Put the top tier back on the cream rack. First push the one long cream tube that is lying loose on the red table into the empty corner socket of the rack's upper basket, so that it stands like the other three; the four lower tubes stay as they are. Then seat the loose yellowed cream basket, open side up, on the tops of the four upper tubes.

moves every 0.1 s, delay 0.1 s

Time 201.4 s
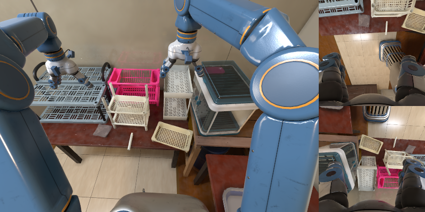C548 R515574358500600500400500504114t500428616i515570617m485570617e546534289 L404592363500600500600500496115t500572616i515429617m485429617e425537289

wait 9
L501501499500501500500i500501500m500501500
L504509499500508500500t500495500i500506500m500506500
L509518500500516500500t500488500i500512500m500512500
R500499499 L512526500500522500500t500488500i500511500m500511500
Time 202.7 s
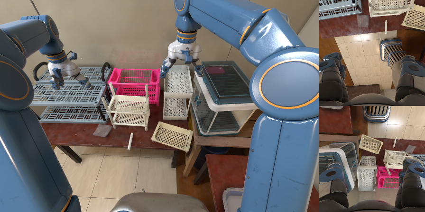C548 R515574358500600500400500504114t500428616i515570617m485570617e546534289 L405595363500600500599500487113t500569616i515433618m485433618e425536289

L514531499500526500500t500490499i500511499m500511499
L515533498500528500500t500490499i500511499m500511499
L516534499501529500500t500489500i500511500m500511500
L516535499500529500500t500488498i500512497m500512497
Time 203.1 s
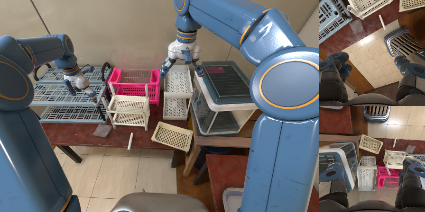C548 R515574358500600500400500504114t500428616i515570617m485570617e546534289 L411609363500600500586500449086t500556616i515447617m485447617e425537289

L516535499500529500500t500488496i500512495m500512495
L516535500500530500500t500488494i500513493m500513493
L515535500500529500500t500488493i500513494m500513494
L515536500500529500500t500488495i500512496m500512496
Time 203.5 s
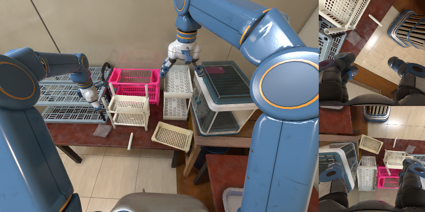C548 R515574358500600500400500504114t500428616i515570617m485570617e546534289 L418625363500600500554500416057t500541612i515462612m485462612e425539292

L514536500500529499500t500489497i500509498m500509498
L513536500500529499500t500496498i500503499m500503499
L512535500501530500500t500498500i500502500m500502500
L512535500501530500500t500497499i500502499m500502499
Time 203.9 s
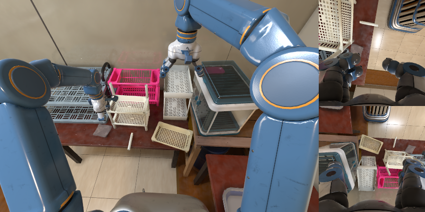C548 R515574358500600500400500504114t500428616i515570617m485570617e546534288 L424641363500600500512500401038t500531608i515471609m485471609e424544297

L512535501500529500500t500493497i500505498m500505498
L511536501500529500500t500499500i500501500m500501500
L511537502500529500500t500496498i500503499m500503499
L511537501500529500500t500501501i500500501m500500501
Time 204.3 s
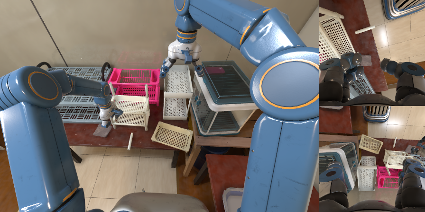C548 R515574358500600500400500504114t500428616i515570617m485570617e546534288 L430658364500600500467500406032t500528607i515473608m485473608e423552304

L511536501501529500500t500501501
L510536502501529500500
L510537502500529500500t500501501
L510537502500530500500
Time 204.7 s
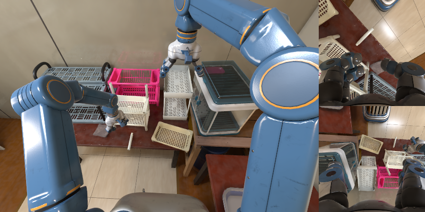C548 R515574358500600500400500504114t500428616i515570617m485570617e546534289 L434674365500600500429500430032t500528607i515473609m485473609e422563311

L510536501500530500500
L510533501500529500500
L509531501501529500500
L507529501501529500500
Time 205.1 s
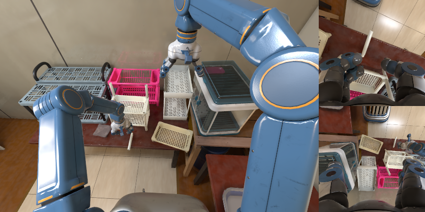C548 R515574358500600500400500504114t500428616i515570617m485570617e546534288 L439690365500600500405500469033t500528608i515473609m485473609e423576316

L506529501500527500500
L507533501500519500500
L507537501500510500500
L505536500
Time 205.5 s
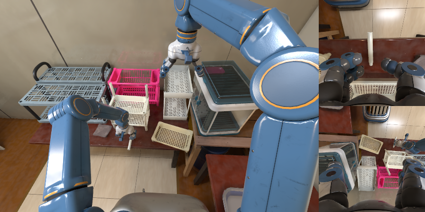C548 R515574358500600500400500504114t500428616i515570617m485570617e546534289 L442704366500600500400500503033t500528608i515473609m485473609e424589320

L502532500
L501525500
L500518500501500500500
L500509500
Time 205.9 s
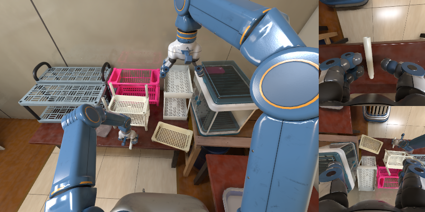C548 R515574358500600500400500504114t500428616i515570617m485570617e546534288 L443718366500600499400500505033t500528608i515473609m485473609e426601322

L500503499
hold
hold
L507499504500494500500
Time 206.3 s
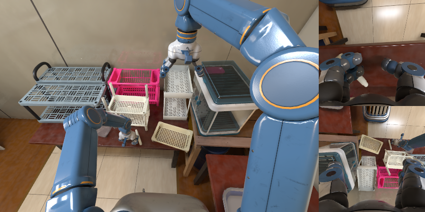C548 R515574358500600500400500504114t500428616i515570617m485570617e546534289 L443719366500600500400500505033t500528608i515473609m485473609e427604322

L515499509500487500500
L520499512500483500500
L522500512500482500500
L520500511500484500500e514509502
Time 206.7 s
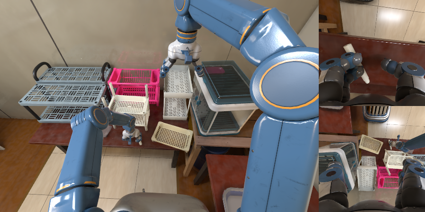C548 R515574358500600500400500504114t500428616i515570617m485570617e546534288 L450719370500600500401500485033t500528608i515473609m485473609e432605323

L517499509500486500500
L513499507501489500500
L511500505500492500500
L506499503500495500500
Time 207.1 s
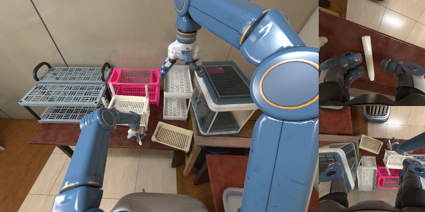C548 R515575358500600500400500504114t500428616i515570617m485570617e546534288 L457719374500600500406500466033t500528608i515473609m485473609e438609324

hold
hold
hold
L500506501
L500511501
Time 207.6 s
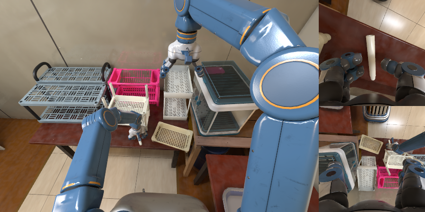C548 R515575358500600500400500504114t500428616i515570617m485570617e546534288 L458719375500600500407500463033t500528608i515473609m485473609e439609324

L500514500
L500514501
L500512500
L500509500
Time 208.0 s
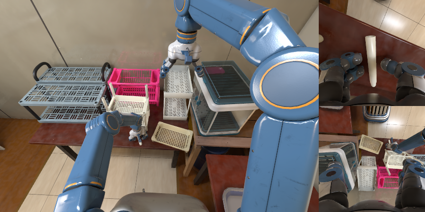C548 R515575358500600500400500504114t500428616i515570617m485570617e546534288 L458725375500600500407500463033t500528608i515473609m485473609e441616324

L500505500
hold
Lt500496501i500505500m500505500
hold
